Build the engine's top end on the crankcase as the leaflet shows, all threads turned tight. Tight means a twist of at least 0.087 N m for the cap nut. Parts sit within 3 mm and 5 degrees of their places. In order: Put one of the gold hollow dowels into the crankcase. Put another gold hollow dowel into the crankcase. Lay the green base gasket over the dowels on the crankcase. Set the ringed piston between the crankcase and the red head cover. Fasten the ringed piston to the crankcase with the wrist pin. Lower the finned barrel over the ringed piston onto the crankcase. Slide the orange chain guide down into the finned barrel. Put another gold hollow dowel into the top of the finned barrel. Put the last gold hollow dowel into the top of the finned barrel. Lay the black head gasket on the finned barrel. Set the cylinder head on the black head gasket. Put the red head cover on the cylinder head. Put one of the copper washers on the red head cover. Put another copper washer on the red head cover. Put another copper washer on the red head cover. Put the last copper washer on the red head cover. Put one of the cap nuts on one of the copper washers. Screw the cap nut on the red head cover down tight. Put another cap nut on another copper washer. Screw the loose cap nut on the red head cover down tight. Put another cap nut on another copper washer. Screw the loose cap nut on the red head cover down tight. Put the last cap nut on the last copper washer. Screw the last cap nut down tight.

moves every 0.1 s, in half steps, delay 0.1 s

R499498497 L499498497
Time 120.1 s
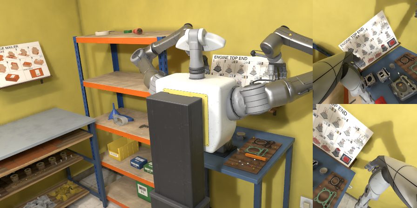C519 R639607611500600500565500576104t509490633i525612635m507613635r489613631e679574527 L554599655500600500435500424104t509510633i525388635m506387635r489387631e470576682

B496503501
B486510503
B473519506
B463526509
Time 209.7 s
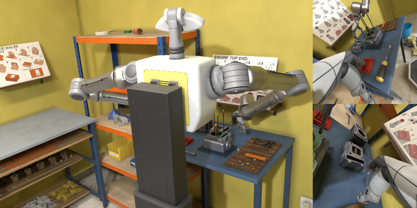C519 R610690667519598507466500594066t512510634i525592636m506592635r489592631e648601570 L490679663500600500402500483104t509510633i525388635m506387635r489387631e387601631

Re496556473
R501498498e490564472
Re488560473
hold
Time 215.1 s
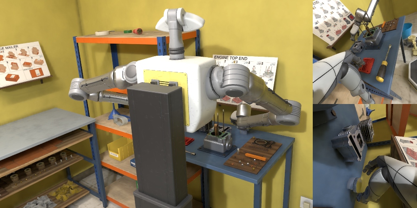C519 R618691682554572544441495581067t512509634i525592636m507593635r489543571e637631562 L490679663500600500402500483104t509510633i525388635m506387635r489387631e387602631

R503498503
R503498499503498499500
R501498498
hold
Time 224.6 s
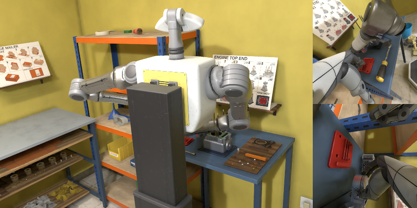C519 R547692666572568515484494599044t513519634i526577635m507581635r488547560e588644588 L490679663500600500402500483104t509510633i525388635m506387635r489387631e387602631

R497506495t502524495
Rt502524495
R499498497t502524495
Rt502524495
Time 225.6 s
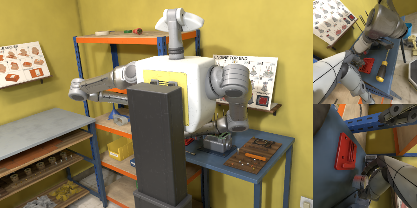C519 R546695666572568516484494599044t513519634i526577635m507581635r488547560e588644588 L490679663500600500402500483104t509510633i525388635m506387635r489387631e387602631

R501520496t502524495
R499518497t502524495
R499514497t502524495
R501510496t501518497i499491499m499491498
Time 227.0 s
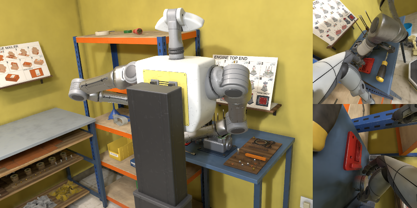C519 R546700666572568516484494599065t512509634i526590636m507592635r489546565e586646586 L490679663500600500402500483104t509510633i525388635m506387635r489387631e387602632

Rr501499505
R501496498r501498504
R501486498
R501474496r500499501
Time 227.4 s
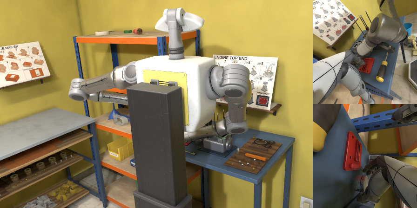C519 R546699666572568516484494599068t512509634i526593636m507593635r490544571e586646587 L490679663500600500402500483104t509510633i525388635m506387635r489387631e387602631

R499464496e509486511
R501458498
R501464498
R501476498
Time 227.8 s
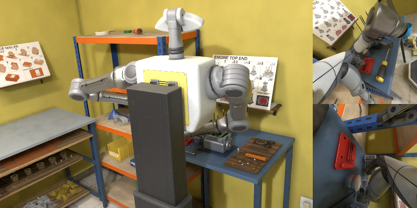C519 R546692666571568516484494599068t512509634i526593636m507593635r490543571e589643588 L490679663500600500402500483104t509510633i525388635m506387635r489387631e387602631

R499486497
R499492497
hold
R501496496
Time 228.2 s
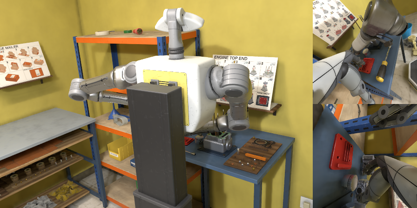C519 R546690666571568516484494599068t512509634i526593636m507593635r490543571e589643589 L490679663500600500402500483104t509510633i525388635m506387635r489387631e387602631

hold
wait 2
Ri499501500m500499500
Rt499496501i497506501m499487496
Rt498489501i494512501m498464478
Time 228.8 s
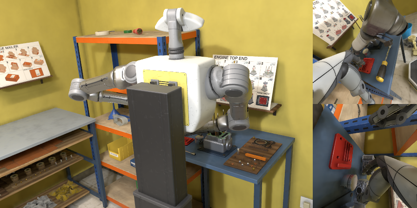C519 R546690666572568516484494599068t512508634i525594636m507590635r490543571e589643589 L490679663500600500402500483104t509510633i525388635m506387635r489387631e387602631

Rt498484500i494513500m499458458
R501498498t498486498i493513498m501470455
hold
hold
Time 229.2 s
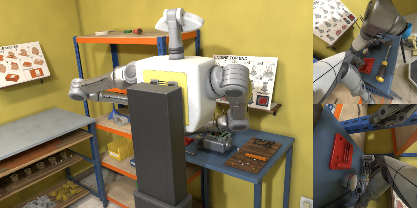C519 R546690666572568516484494599071t509491633i517611635m506547587r490543571e589643589 L490679663500600500402500483104t509510633i525388635m506387635r489387631e387602631

Rm500499494
Rm500500495
B496500500
B484501500
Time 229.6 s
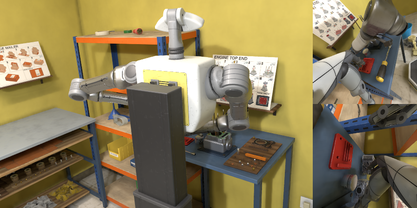C519 R546690666572568516484494599072t509490633i516610635m507547580r490543571e589643588 L490679663500600500402500483104t509510633i525388635m506387635r489387631e387602631

B469501500
B457501500
B450502500
L498498493500500500500 B449502500
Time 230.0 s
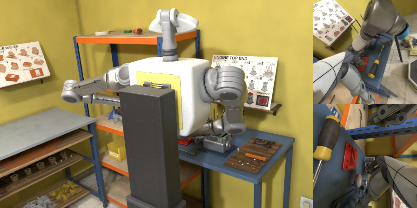C519 R534689652572568516484494599072t509490633i516610635m507547580r490543571e577643575 L479679649500600500402500483104t509510633i525388635m506387635r489387631e375601617

B455501500
B467501500
B484501500
hold
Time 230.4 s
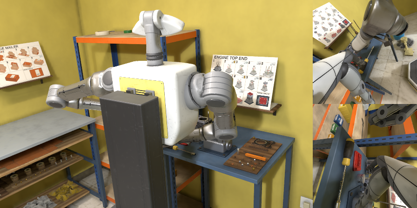C519 R524689640572568516484494599072t509490633i516610635m507547580r490543571e568643564 L469679637501600501402501483104t509510633i525388635m506387635r489387631e367602607

hold
hold
hold
hold
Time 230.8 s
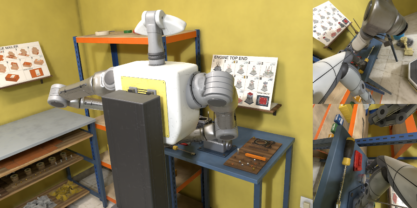C519 R525690642571568516484494599072t509490633i516610635m507547580r490543571e568643564 L470679639500600500402500483104t509510633i525388635m506387635r489387631e367602607

hold
hold
hold
hold
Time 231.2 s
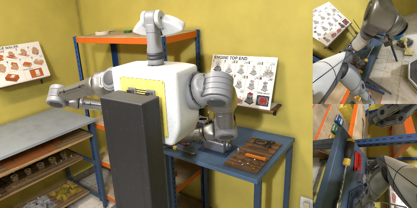C519 R525690641572568516484494599072t509490633i516610635m507547580r490543571e568643564 L470679638500600500402500483104t509510633i525388635m506387635r489387631e366602607

R500490479499504502500t500502501i500499500
R498482460501510504500t501507501i500496501
R500476441501516509500t502510501i500493500
R507472427501520511500t502511500i500493499
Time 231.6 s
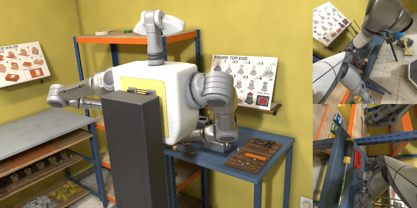C519 R525687634570571511491493599063t510497634i516604637m507547580r490543571e569646561 L470679638500600500402500483104t509510633i525388635m506387635r489387631e366602607

R528474427500524513500t502510500i500494499
R550480438500526513500t502510500i500494499e530518466
R571490450501526511500t502510500i500492500e544512462
R589496460501526511500t502511500i500490500e553512454
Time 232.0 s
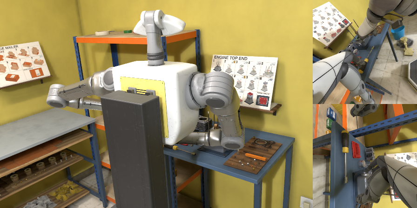C519 R535683620563578500509492599046t512509634i516595635m507547580r490543571e577650552 L470679638500600500402500483104t509510633i525388635m506387635r489387631e367602607

R596498464503526511500t502510500i500489500e557510449
R596498464503526511500t502510500i500489500e557508449
R597498462503526511500t502508500i500489500e555504447
R596498464503524511500t501507500i500489500
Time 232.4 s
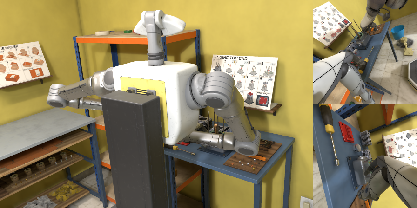C519 R556683612554584490529493595027t514521634i516581635m507547580r490543571e590652539 L470679638500600500402500483104t509510633i525388635m506387635r489387631e366602607

R595500472503524509500t501506500i500493500
R594504482503526509500t501507500i500495500
R593508499505526510500t500502500i499496500e536492466
R591514511507524511500t501503500i500497500e531488474
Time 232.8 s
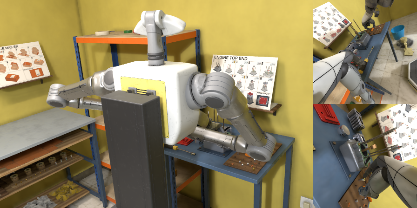C519 R576685608543589483547493588016t515528634i516574636m507547580r490543571e600652528 L470679638500600500402500483104t509510633i525388635m506387635r489387631e366602607

R587516522507522511500t500504499i500494499e524488485
R579518528506520508500t500501500i500499500e515490494
R556512522507514504500t500502500i500497500e508494501
R532506512505508504500t500499500i500502500
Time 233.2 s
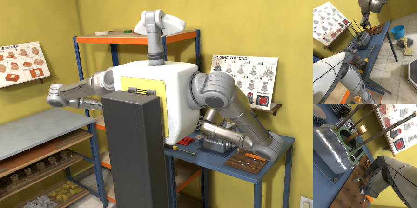C519 R592689614534592481560494580013t515530634i516571635m507547580r490543571e603650526 L470679638500600500402500483104t509510633i525388635m506387635r489387631e366602607

R518502504504504501500i500501500
R508500501502502501500t500499500
R503500499
hold
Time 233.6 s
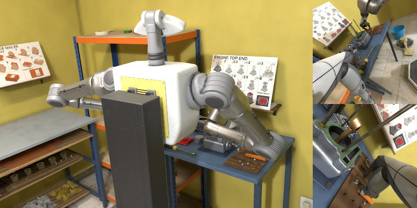C519 R595689615533593481562494578014t515529634i517572635m507547580r490543571e604650526 L470679638500600500402500483104t509510633i525388635m506387635r489387631e366601607

hold
R502516501500502500500
R501530503
R499528502501502498500
R500520500
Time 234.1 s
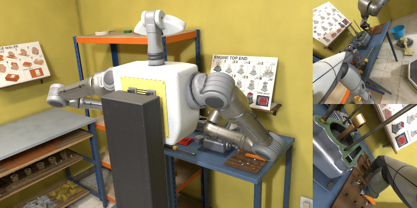C519 R595694615533592480563494577014t515529634i517572635m507547580r490543571e602651526 L470679638500600500402500483104t509510633i525388635m506387635r489387631e366602607

R501518498
R499516496
hold
hold
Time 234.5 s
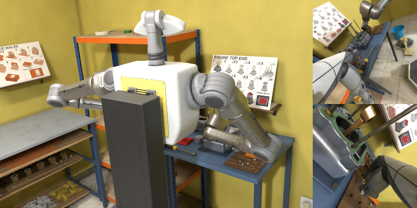C519 R595698616533592480563493577014t515529634i517572635m507547580r490543571e601652526 L470679638500600500402500483104t509510633i525388635m506387635r489387631e366602607

R501498498
Rt501503500i500497500
Rt501504500i500495500
hold
Rt500503501i500495500
